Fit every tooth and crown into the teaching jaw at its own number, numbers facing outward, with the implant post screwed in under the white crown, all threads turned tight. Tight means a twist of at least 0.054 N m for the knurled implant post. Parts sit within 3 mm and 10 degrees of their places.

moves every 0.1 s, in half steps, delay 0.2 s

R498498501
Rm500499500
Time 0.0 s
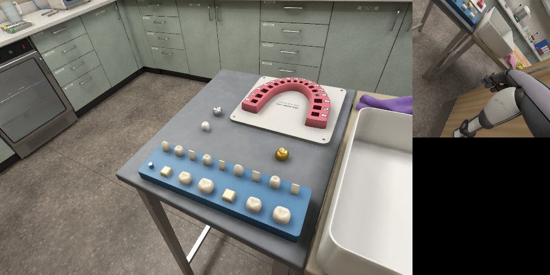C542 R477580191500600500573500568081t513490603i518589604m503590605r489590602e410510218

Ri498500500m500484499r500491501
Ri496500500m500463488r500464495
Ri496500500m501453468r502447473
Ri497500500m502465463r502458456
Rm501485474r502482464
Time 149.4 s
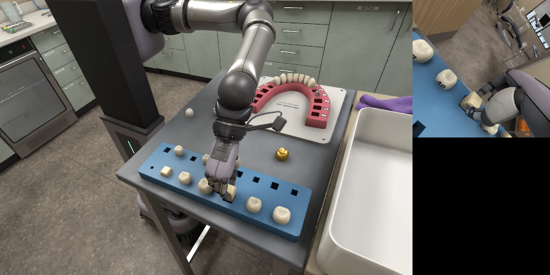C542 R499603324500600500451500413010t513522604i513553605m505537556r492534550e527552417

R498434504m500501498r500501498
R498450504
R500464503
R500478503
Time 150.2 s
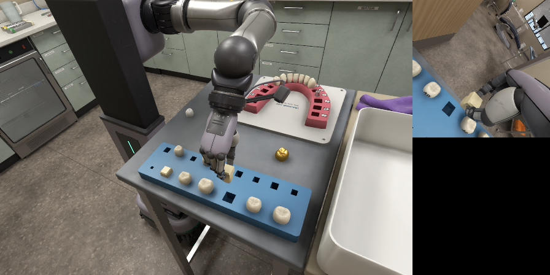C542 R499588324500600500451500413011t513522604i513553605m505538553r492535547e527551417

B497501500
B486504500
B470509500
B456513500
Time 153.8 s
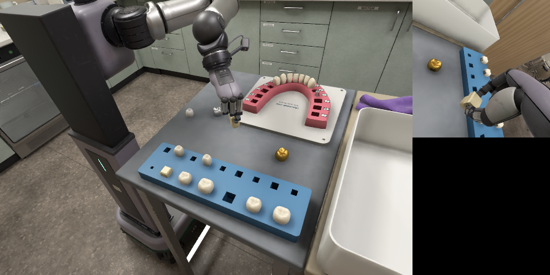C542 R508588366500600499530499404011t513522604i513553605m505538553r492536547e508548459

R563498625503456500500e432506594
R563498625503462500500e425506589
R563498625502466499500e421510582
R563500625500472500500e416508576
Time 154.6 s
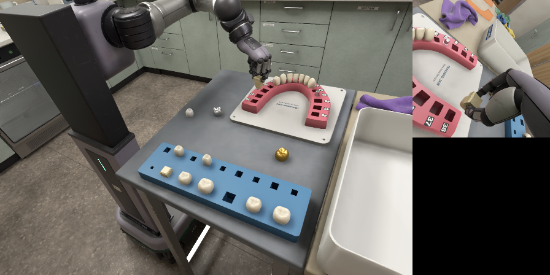C542 R529588408500600499567500426011t513522604i513553605m505538553r492536547e484550490

R518546539
R506546515
R501536504
R498520501
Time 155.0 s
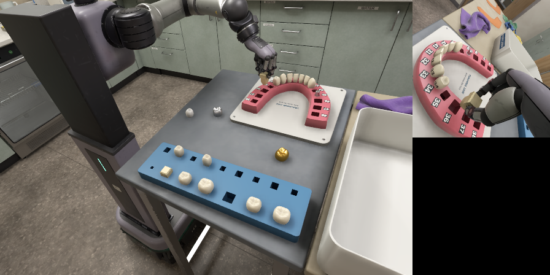C542 R535594419500600500570500428011t513522604i513553605m505538553r492536547e476554495

hold
R497502500
hold
hold
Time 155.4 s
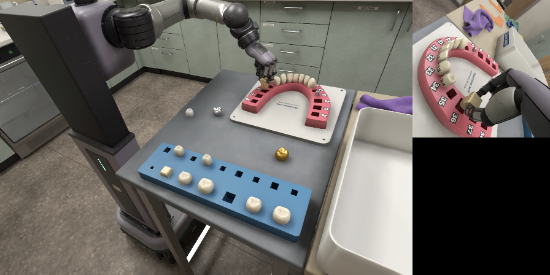C542 R535598419500600500570500428011t513522604i513553605m505538553r492536547e475556496

hold
hold
hold
R496498498
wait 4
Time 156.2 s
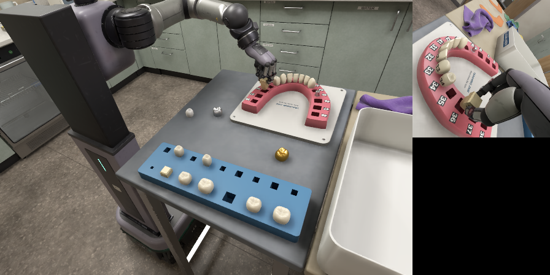C542 R535598419500600500570500428011t513522604i513553605m505538553r492536547e476556496

R499500498501498502500
R499504498503496505500
R499508498
R498512501
R498516501e500516497
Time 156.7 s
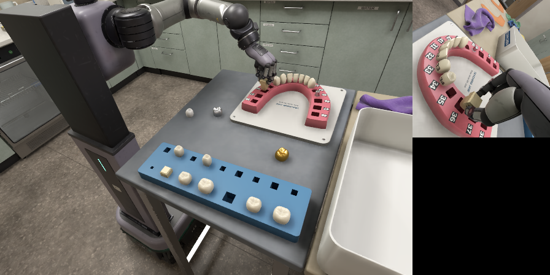C542 R535599419499600501571502429011t513522604i513553605m505538553r492536547e476556495

R498520501
R497524500
R497524500t500512497i502489497
R497522500
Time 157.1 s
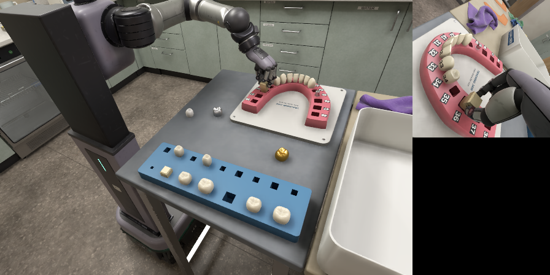C542 R535602419498600502571503430011t513522604i513553605m505538553r492536547e477558495

R498518501
R498510501
hold
hold
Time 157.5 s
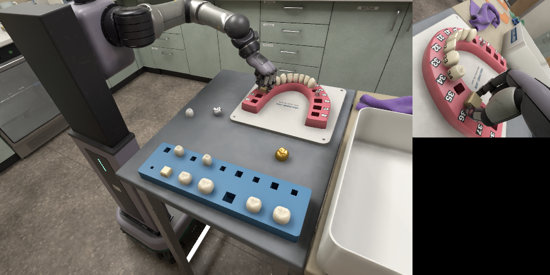C542 R535605419498600502571502430011t513522604i514553606m505538553r492536547e477560495

R498502501t501509498i501492498
R498500501t500503499i500497499
R498498501t500499500i500501500
R498496501t500498500i500502500
R497488500t500497500i500504500
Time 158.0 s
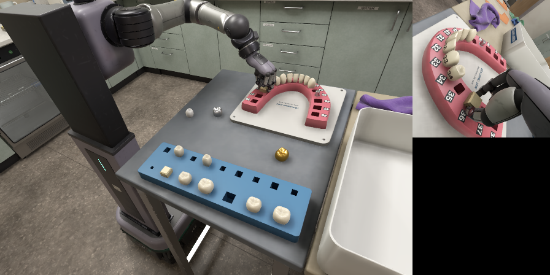C542 R535605419498600502571502430011t513522604i513553606m505538553r492536547e477560495

R497478500t500496500i500505500
R496460498t500490500i500512500m500499504r500499504
R497446492t500493500m500500505e511476495
R498444465i499507500m500500505r500499505e533472481
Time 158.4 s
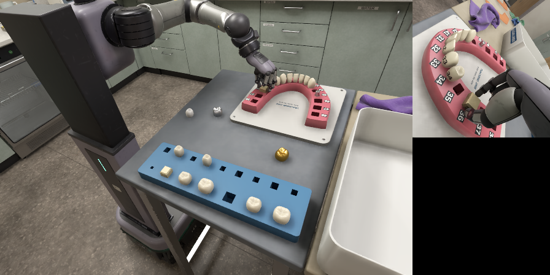C542 R535604419498600502571503430017t512518604i513557605m505538553r492536547e477559495

R497448433m500500505r500499505e558474464
R497462402500502500500m500499504e582476443
R497474380e594480425
R496486369499502498500r500500501e598486407
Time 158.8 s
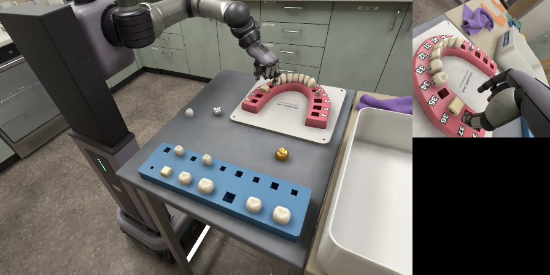C542 R535596414498600502571503430028t512512604i513567606m505537559r492534553e481554492

R496492361m500500501e594490397
R495496360498502497500e586496389
R495500360498504497500
R496506361
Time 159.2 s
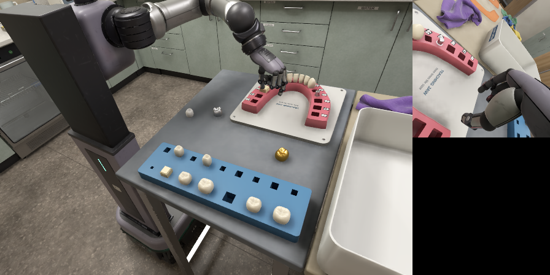C542 R535592393498600502570503429028t512511604i512567606m505536562r492534555e497551478

R496514366499504498500
R495530381499504498500
R496546403
R496556432496502498500
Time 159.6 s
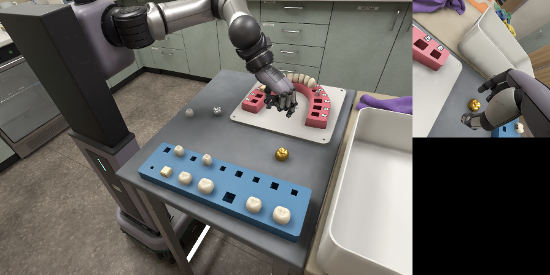C542 R535594370499600501569502428028t512511604i512567606m505536562r492534555e509550458

R497558458496502498500
R498548480
R499536491e501522487
R499520498e500514497
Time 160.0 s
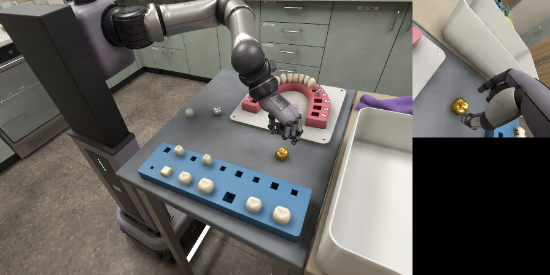C542 R535602356500600501568501427028t512511604i512567606m505536562r492534555e512552445

Re500510500
hold
hold
hold
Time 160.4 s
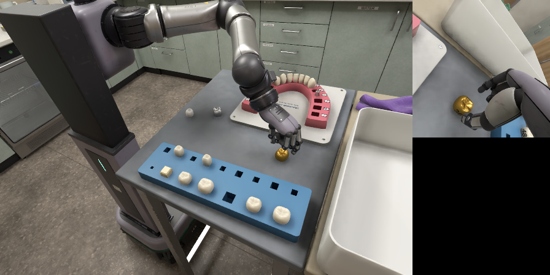C542 R535607355500600500568500426028t512511604i512567606m505536562r492534555e512554443

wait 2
R498508501
R498518501500502500500
R497526502
R497528502
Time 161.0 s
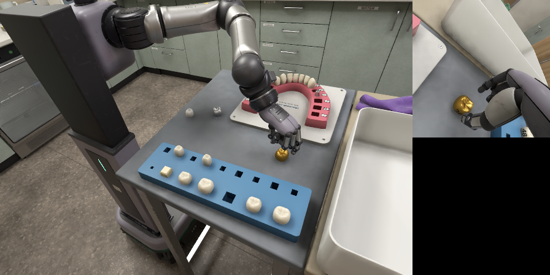C542 R535607355500600500568500426028t512511604i512567606m505536562r492534555e512554444

R497530502500502500500
R497528502
R498520501500502500500
hold
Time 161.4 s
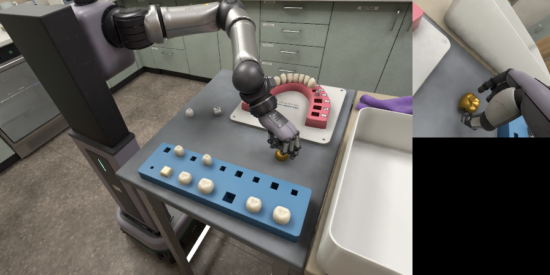C542 R534612355500600500567500426028t512511604i512567606m505536562r492534555e512555443

hold
hold
hold
Rt500505500i500495500
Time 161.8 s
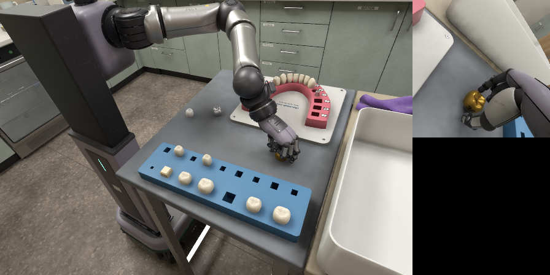C542 R534615355500600500566500425028t512511604i512567606m505536562r492534555e512556443

R500500503
Rt500505500i500495500
Rt500504500i500494500
R498498501t500504500i500494500
Rt500504500i500494500
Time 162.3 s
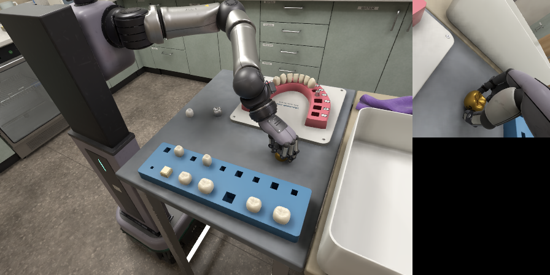C542 R534615355500600500566500425021t512516604i512562606m505536562r492534555e512556443

Rt500504500i500493500
R498496501502502499500t500501500i500496499
R498490501t501506499i501493498m500500499r500500499
R497478502t501511498i502489497m500500497r500500497
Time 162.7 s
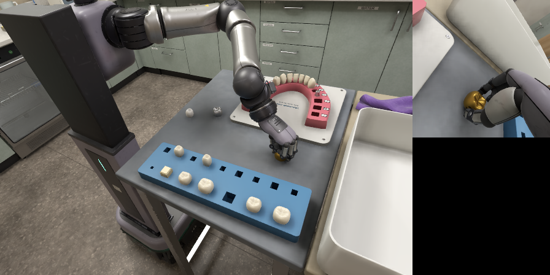C542 R534615355500600500566500425016t512518605i512557606m505536562r492534555e512556443

R498460504500500500500t501513497i502489497
R497444510t501514497i502488497m500500497
R499424523m500500497r500500498
R500414542500498500500t501513497r500500498
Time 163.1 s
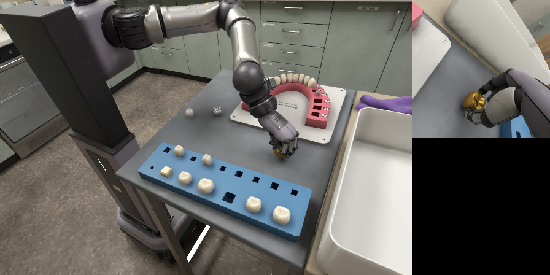C542 R534611355500600501566500425015t513519605i513556605m505536560r492534552e512555443

R500416573500496500500m500500497r500500498e483484570
R500428600e472488596
R500452625500496500500t501512497i501487496m500500497r500500498
R499472638500496500500
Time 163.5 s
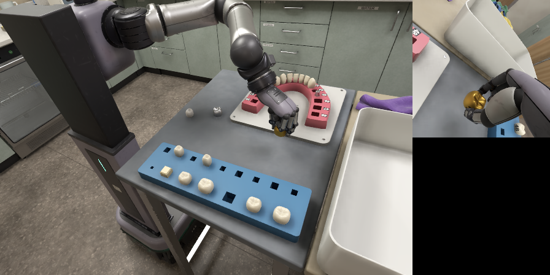C542 R534598363500600500567500425014t513520604i513556606m506536556r492534550e511551450

R499488642500496500500e431504621
R499496642500496500500m500501499r500501499e418508621
R499500642500496500500e408512616
R499500642500496500500e400506604
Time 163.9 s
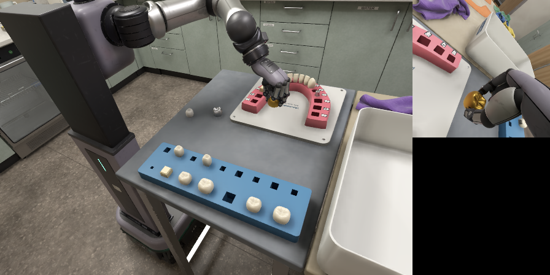C542 R535593385501600500568500427014t513519604i512556605m506536554r492534549e503550470

R498502633i502488497m500501499r499501499e400506587
R498508619e404512572
R498518592501498502500
R499528564
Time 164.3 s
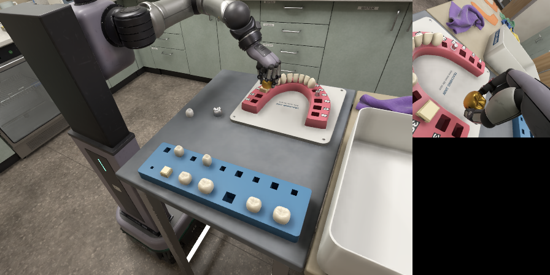C542 R535594409501600500569499428015t513519604i512556605m506538553r491535547e486552489

R498534536
R500530517
R499518506
R498508501
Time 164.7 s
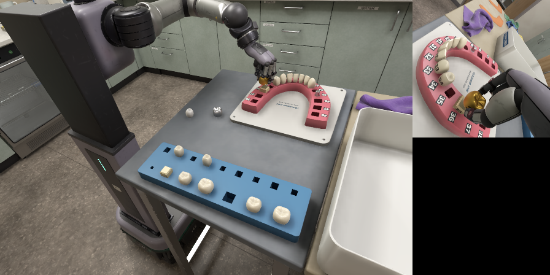C542 R535598419500600500570500429015t513519604i513556606m506538552r491536547e476554496

hold
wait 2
R499502498498500501500
R499504498496500501500
R499508498
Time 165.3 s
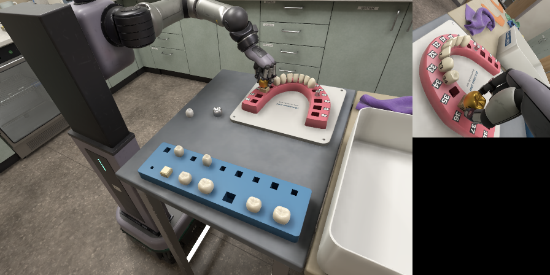C542 R535600419500600500570500429015t513519604i513556606m506538552r491536547e475556496

R498510501
R498514501
R498518501
R497518500e500518497
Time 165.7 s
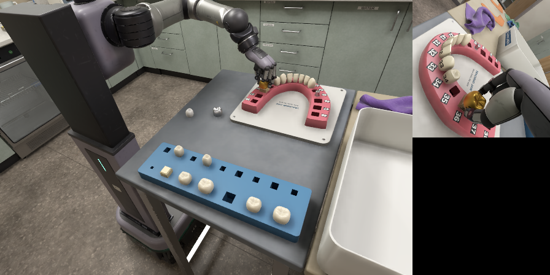C542 R535602419500600498570499429015t513519604i513556606m506538552r491536547e475557496

R497518500
R497512500
hold
hold
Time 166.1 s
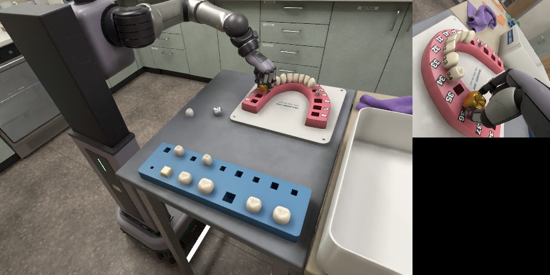C542 R535605419500600498570499429015t513519604i513556606m506538552r491536547e475559496

hold
R498500501t500506499i501493499
R498498501t500501500i500500501
R498496501t500499500i500501500
R498494501t500497500i500502499
R498486501t500496500i500503499
R497476500t500496500i500506500m500499502r500499502
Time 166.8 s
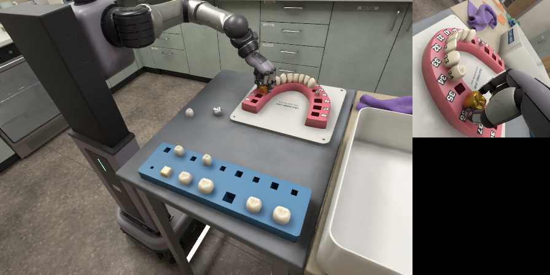C542 R535605419500600498570499429018t512518604i512558606m506538552r491536547e475560496

R496460498t500498500i500505500m500499505r500499504
R493450490t500501500i500502500r500499504
R486446466t500501500m500500505r501499505e527470486
R475452437500498500500m500500505r501499504e546474475
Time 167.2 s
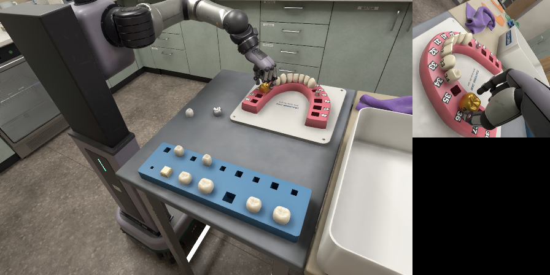C542 R535601419500600498570499429023t512515604i512563606m506537556r491535550e475557496

R463464409500496500500r500500503e572478457
R454474388500494500500m500500503r500500502e587484439
R447484379500494500500e596488421
R439492374500492500500e600490403
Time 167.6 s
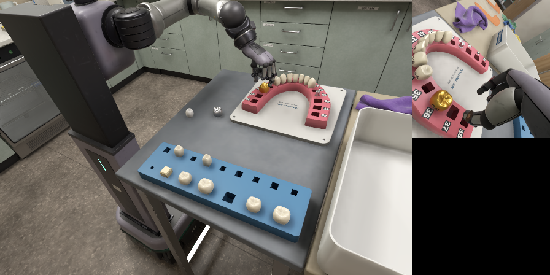C542 R531594408499600499571499430022t512515604i512563606m506537561r492534555e481553492

R433496376500492500500
R426498381500490500500
R420498385499488498500
R411498391499486498500e569490354
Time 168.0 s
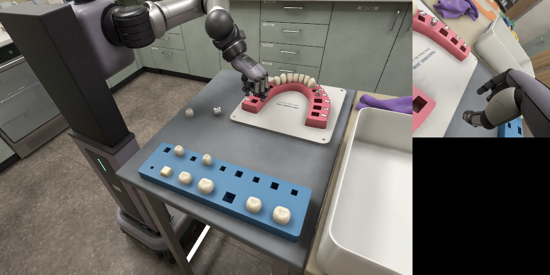C542 R521592387499600499574500433022t512515604i512563606m506537562r492534555e497550478

R403498397500484500500e557498345
R396500404500484500500
R390498413502484499500
R383498421502486499500
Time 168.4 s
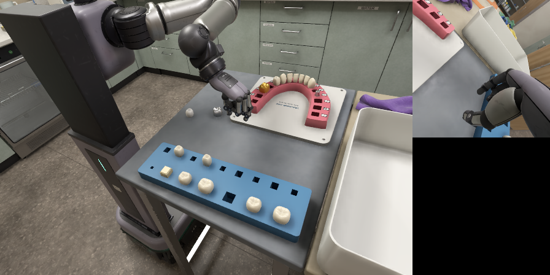C542 R507593369500600499579500439022t512515604i512563606m506537562r492534555e510548454

R379498428500488500500
R376500435500490500500
R375508441500490500500
R377518447500492500500
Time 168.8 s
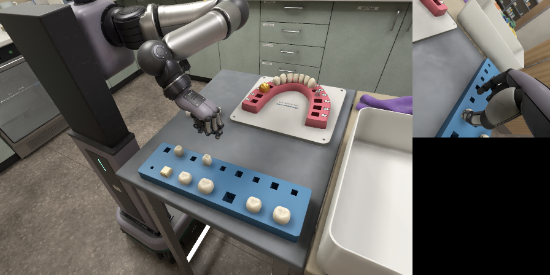C542 R488593355500600500584500446022t512515604i512563606m506537562r492534555e513548426

R389534456500494500500
R408548467500496500500
R436558479
R463560489500498500500
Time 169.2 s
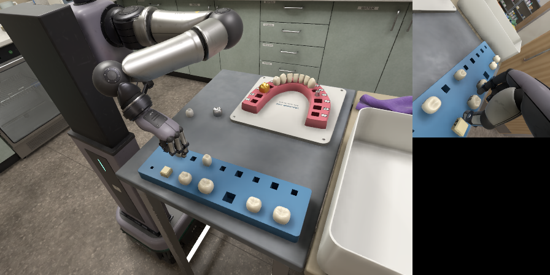C542 R468596346500600500587500450022t512515604i512563606m506537562r492534555e506550402

R483550497
R494536502
R498520504
R500508503
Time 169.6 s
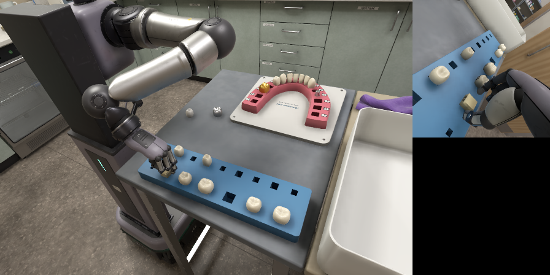C542 R462606344501600500587500451022t512515604i512563606m506537562r492534555e500552393

hold
hold
hold
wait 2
R501498504
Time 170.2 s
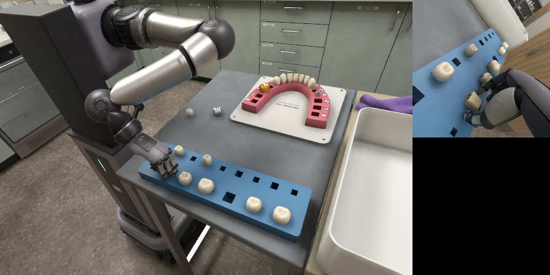C542 R462608344500600500587500451022t512515604i512563606m506537562r492534555e500552393

hold
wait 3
R498500501t500505500i500494500
R498502501498500501500
Rt500505500i500494500
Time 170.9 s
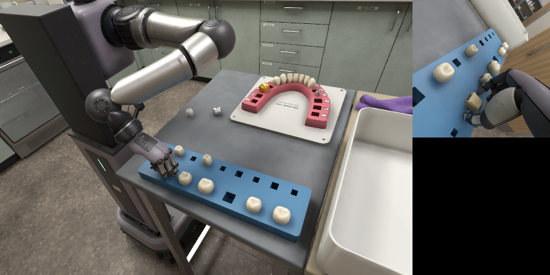C542 R462608344500600500587500451022t512516604i512563606m506537562r492534555e500552393

Rt500504500i500494500
Rt500504500i500494500
Rt500504500i501493500
Rt500504500i501493500
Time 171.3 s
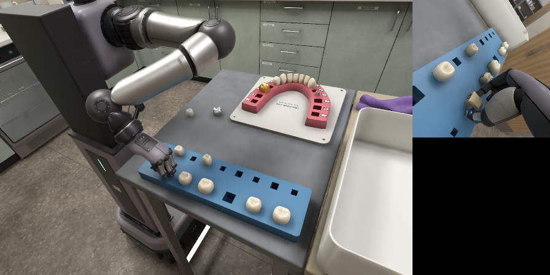C542 R462608344500600500587500451012t512522604i512555606m506537562r492534555e500552393

R500498503t500503499i501494498
R498492504t501507498i502491497m500500498r500500498
R498480504t501512496i502488495m500500497
R498460504r500500497
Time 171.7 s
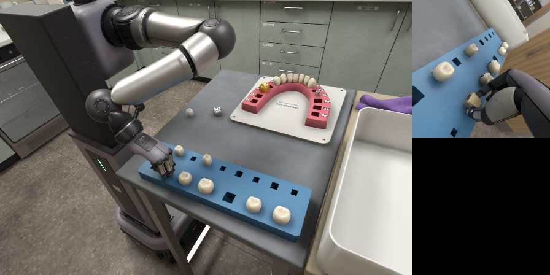C542 R462608344500600500587500451010t512523605i513552606m506537562r492534555e500552393

R501442504500502500500t501511497m500500497
R513426508500512500500r500500498
R532418514500526500500m500500497r500500498
R562424530500538500500
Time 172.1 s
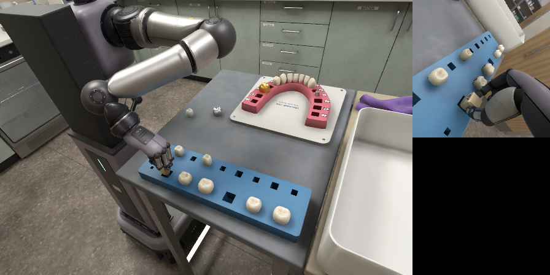C542 R462602344500600500587500450009t513523604i513552605m506537559r492534552e501552393

R589438543500544500500m500500497r500500498
R609458551500548500500
R617476555500550500500m500500498r500500498
R621488557499550498500
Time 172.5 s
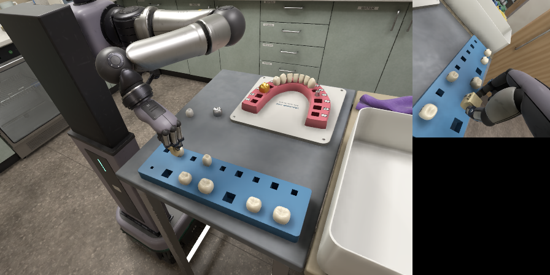C542 R473590349499600500574501433009t513523604i513552605m506537555r492534550e508550406

R621494557499550498500m500501498r500501498
R622498556499550498500
R623498558499550498500
R625498556499550498500
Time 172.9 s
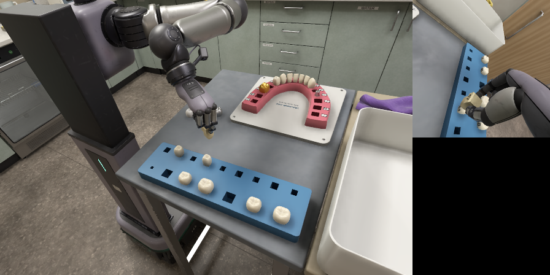C542 R493588358499600500552501415009t513523604i513552605m506538553r492534548e513551437

R625498556499550498500r500501500e462524600
R624498555499550498500e467530575
R622498556499552498500e474536550
R622498556499552498500e484532526
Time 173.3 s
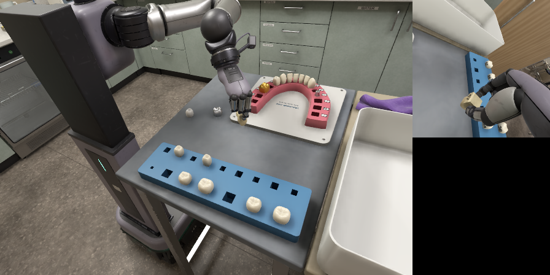C542 R514588367500600500526500403009t513523604i513552605m506538553r492535547e508554460

R621498554499552498500e495528503
R621498554499552498500e506522484
R621498554499552498500e514514468
R621500554499552498500e523500452
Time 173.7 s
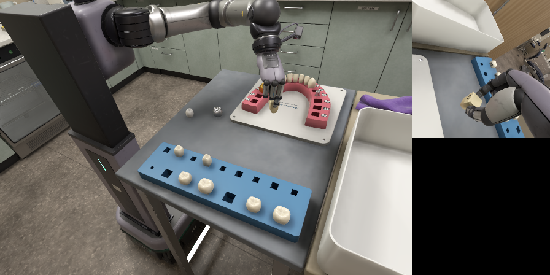C542 R535588376499600500497500400009t513523604i513552605m506538553r492536547e504559467

R620502553500550497500e528490436
R612510548500546497500e533484421
R597518544499540498500
R566534532499526498500
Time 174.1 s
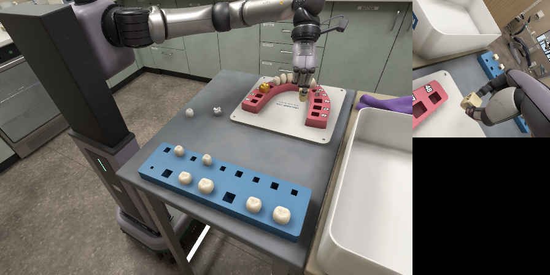C542 R555588385500600500468500405009t513523604i513552605m506538553r492536547e507561460

R535546519502514499500
R513546508
R502536503
R498520501
